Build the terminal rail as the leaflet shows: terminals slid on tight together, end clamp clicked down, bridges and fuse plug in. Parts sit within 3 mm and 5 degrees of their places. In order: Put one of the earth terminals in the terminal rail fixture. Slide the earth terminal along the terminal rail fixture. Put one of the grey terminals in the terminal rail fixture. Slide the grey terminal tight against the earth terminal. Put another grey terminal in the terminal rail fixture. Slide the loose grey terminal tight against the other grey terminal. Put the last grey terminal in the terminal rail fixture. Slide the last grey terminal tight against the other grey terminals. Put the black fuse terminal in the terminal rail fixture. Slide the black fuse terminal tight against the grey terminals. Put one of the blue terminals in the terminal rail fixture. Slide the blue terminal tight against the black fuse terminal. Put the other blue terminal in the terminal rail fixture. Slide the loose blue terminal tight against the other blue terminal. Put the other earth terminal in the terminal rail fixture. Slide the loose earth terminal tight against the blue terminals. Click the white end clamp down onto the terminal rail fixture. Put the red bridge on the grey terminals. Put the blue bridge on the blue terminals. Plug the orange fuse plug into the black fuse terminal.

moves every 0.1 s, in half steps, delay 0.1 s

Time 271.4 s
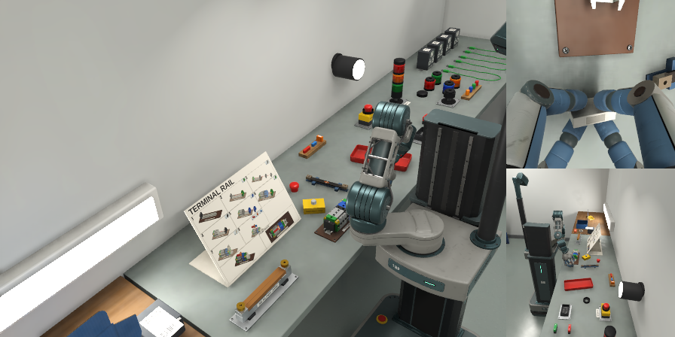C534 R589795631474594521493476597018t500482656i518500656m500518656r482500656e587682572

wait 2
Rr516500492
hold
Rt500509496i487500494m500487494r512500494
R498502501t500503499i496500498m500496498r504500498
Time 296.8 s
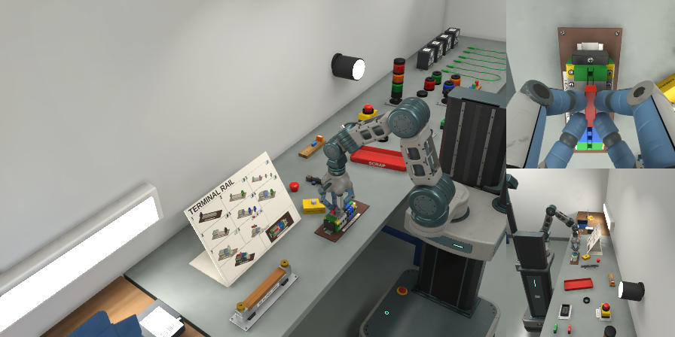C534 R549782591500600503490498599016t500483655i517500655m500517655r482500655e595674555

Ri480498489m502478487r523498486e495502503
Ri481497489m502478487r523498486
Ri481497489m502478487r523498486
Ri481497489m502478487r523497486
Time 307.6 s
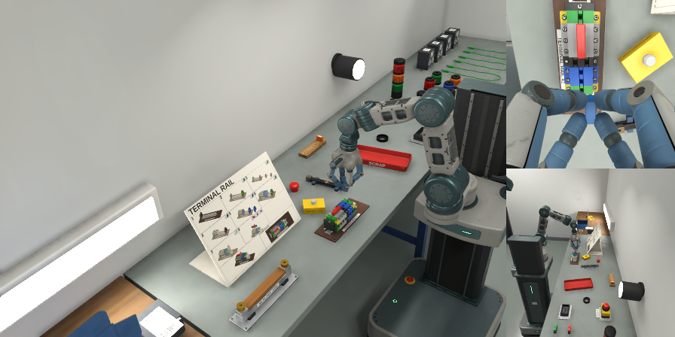C534 R558768603495600504490495599018t500482656i518500656m500518656r482500656e614671564

R499548494
R500530500
hold
hold
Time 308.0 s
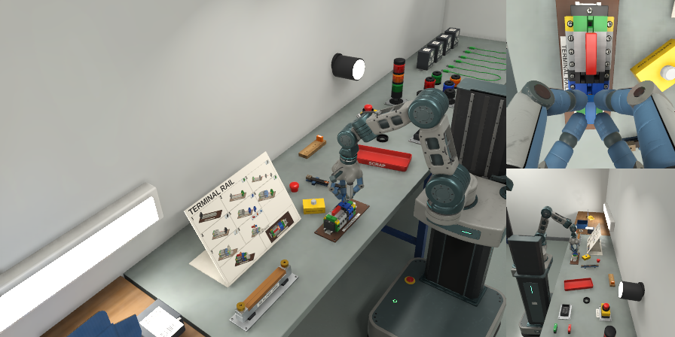C534 R558777602495600504490496599018t500482656i518500656m500518656r482500656e612673566

hold
R497504499503500496500
R495510498504500495500
R494512497503502494500
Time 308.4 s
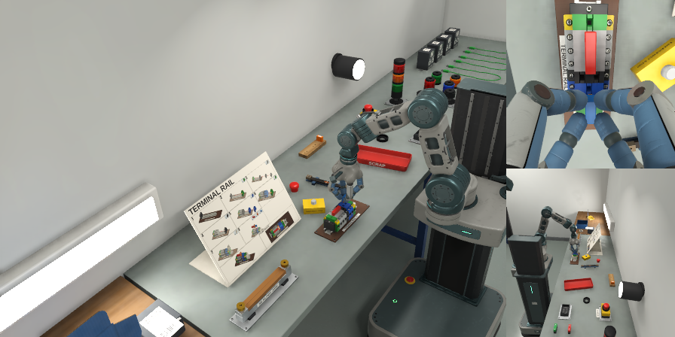C534 R557777602496600505490495599018t500482656i518500656m500518656r482500656e610673566

R496512497
R499514498501500497500
R500516500
R500520500
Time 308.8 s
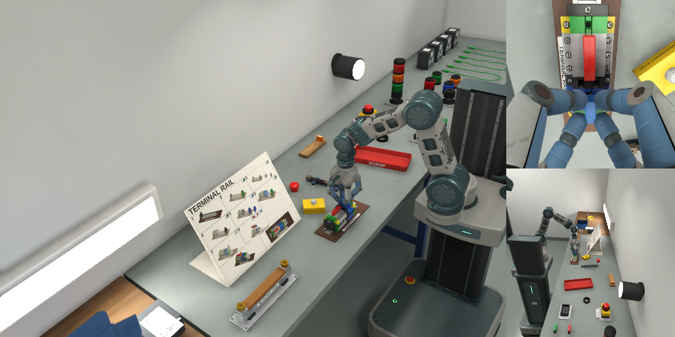C534 R557780601499600506491494599018t500482656i518500656m500518656r482500656e608674567

R500520500
R500512500
hold
Rt500508496i488500494m500488494r512500494
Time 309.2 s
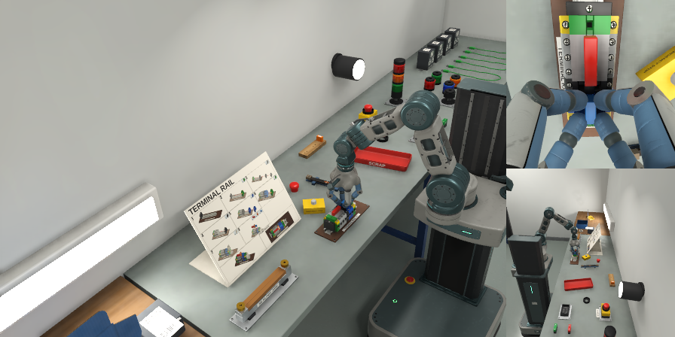C534 R557783601499600506491494599017t500482656i518500656m500518656r482500656e607675567

Ri487500493m500487493r513500493
Rt500506497i490500495m500490495r510500495
R500500500t500502500i497500499m500497499r503500499
R498498501t500499500i501500500m500501500r499500500
R498496501t500497500i503500500m500503500r497500500
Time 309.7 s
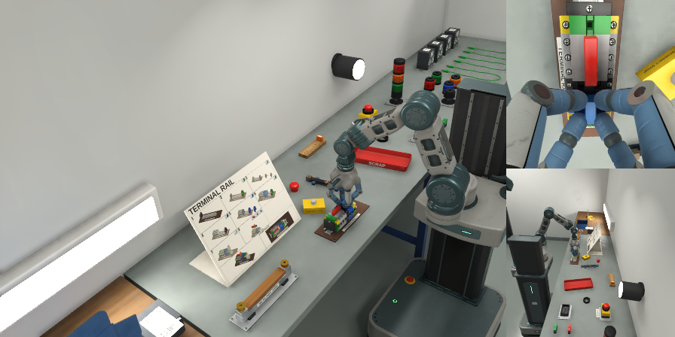C534 R557783601499600506491494599020t500481656i520500656m500520657r481500656e607675567

Rt500495500i505500500m500505500r495500500
Rt500488500i511500500m500511500r488500500
R500498500t500489501i511500501m500512501r488500501
Rt500493501i507500501m500508501r492500501
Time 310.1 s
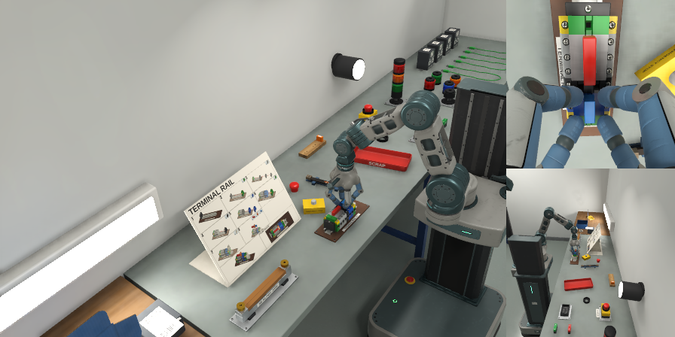C534 R557782602499600506491494599039t500471656i528500657m500528657r471500656e607674567

Rr497500501
R500496500
R500472500
R499446503
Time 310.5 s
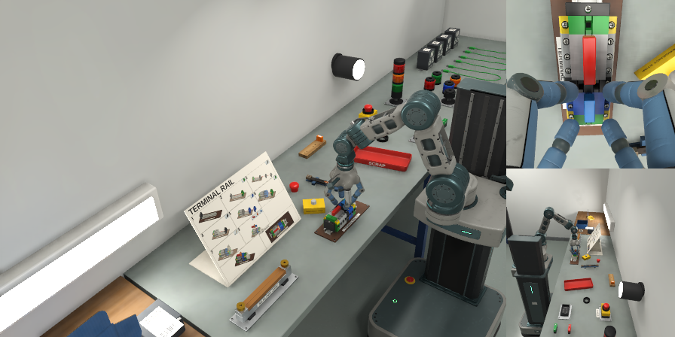C534 R557780602499600506491494599044t500469657i531500657m500532657r468500657e608674566

R498428517501500502500
R493422538502500504500
R490436566504500516500
R488458592508500528500
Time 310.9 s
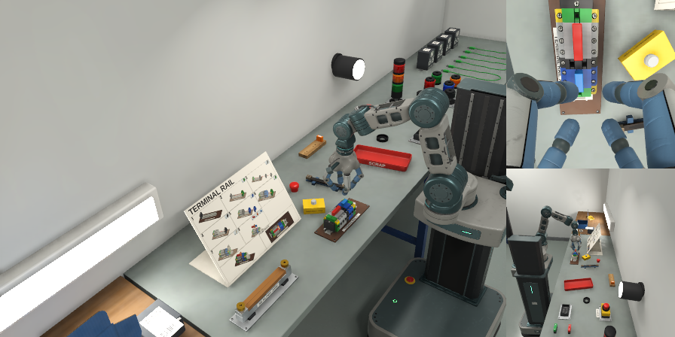C534 R555765609493599508491491599044t500469657i531500657m500532657r468500657e613671565

R487476607511500533500
R484486610515500533500
R483492609518500529500
R485498608517502523500
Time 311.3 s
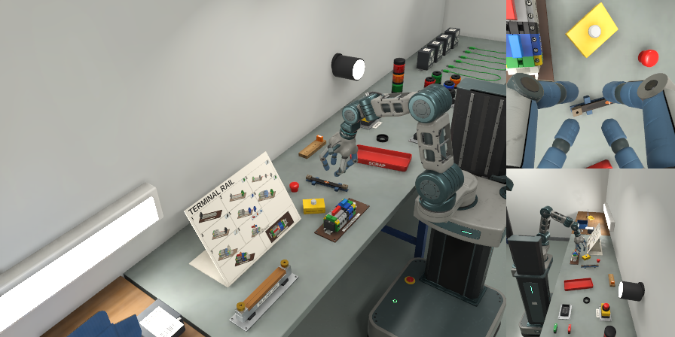C534 R551761633471594518494480598044t500469657i531500657m500532657r468500657e614671571

R481502610516502517500e481518553
R481504612516502512500e476520558
R483504609513500507500
R480504611508500502500
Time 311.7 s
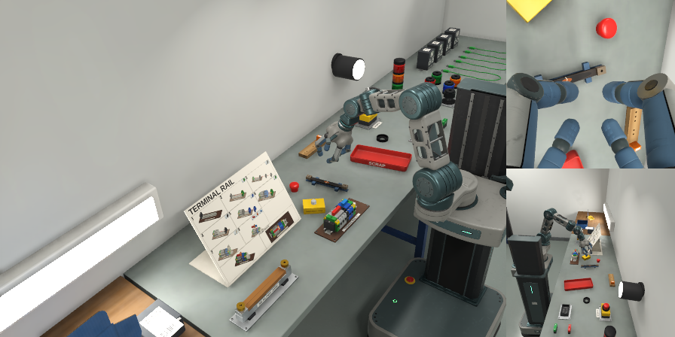C534 R548761656464589527497470595044t500469657i531500657m500532657r468500657e608675584

R480504611505502497500
R481504610503502494500
R480504611499502489500
R478504612492502486500
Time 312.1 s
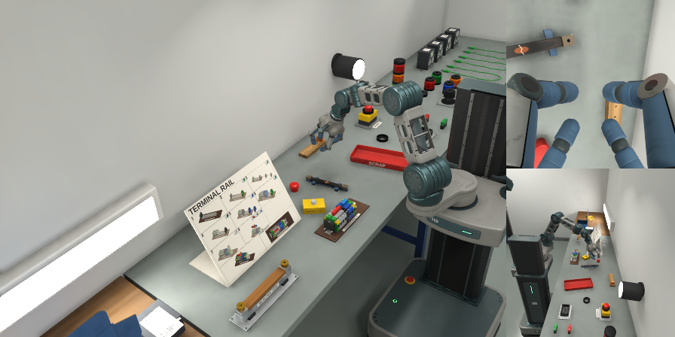C534 R543762680468591528496469595044t500469657i531500657m500532657r468500657e598681602

R479504613489500483500
R481502612485500481500
R479500606482500478500
R479498602477500478500
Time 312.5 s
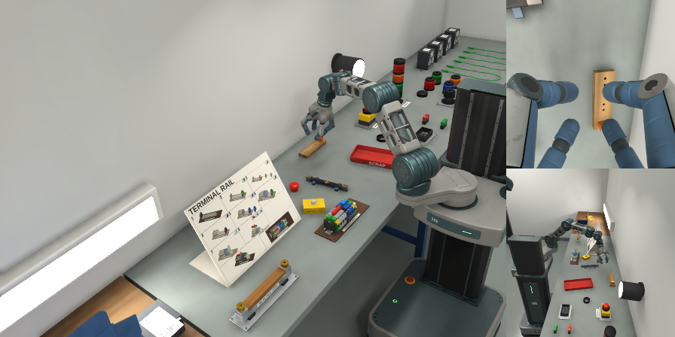C534 R539762703483597518493481598044t500469657i531500657m500532657r468500657e587692630

R483498586482500483500
R489498569488500490500
R489494551493500495500
R495494537496500497500
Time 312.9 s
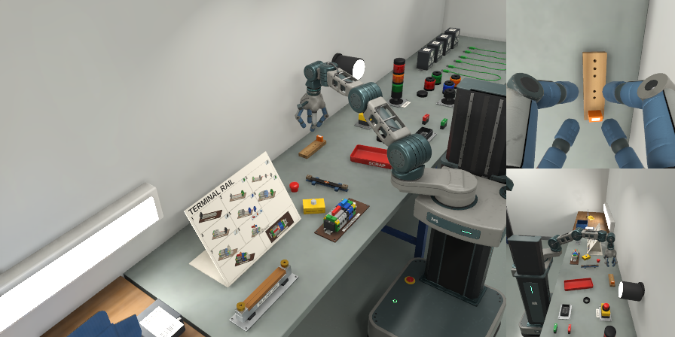C534 R537762718493600507491493599044t500469657i531500657m500532657r468500657e583705656

R499500519
hold
hold
hold
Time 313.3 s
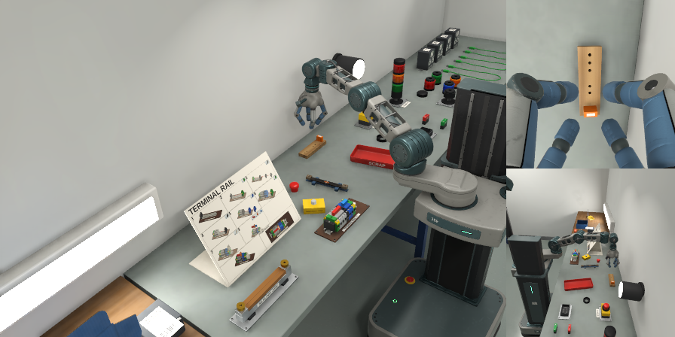C534 R537762720493600506491493599044t500469657i531500657m500532657r468500657e584706659

B495500500
B482500500
B467500499
B459500499
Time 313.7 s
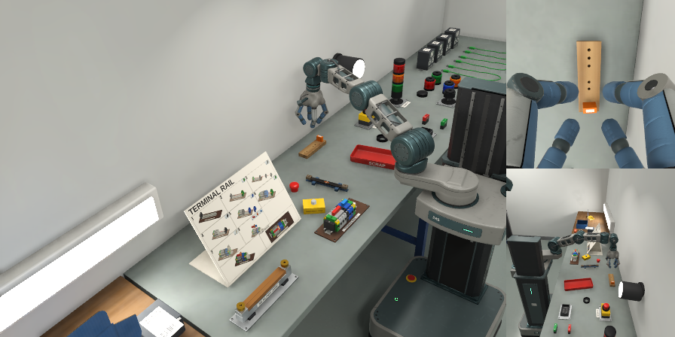C534 R543762728493600506492493599044t500469657i531500657m500532657r468500657e589706665

B461500499
B472500500
B488500500
hold
